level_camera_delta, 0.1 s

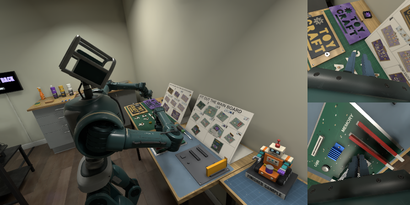R -15 601 842, 0 100 0, -31 1 -95, 7. L -102 456 1314, 21 75 63, 95 1 -31, 18. Base. Camera 643, -5 36 93, 99 13 0

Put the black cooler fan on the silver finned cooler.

R499499502501552500493 L500500500 B500500500
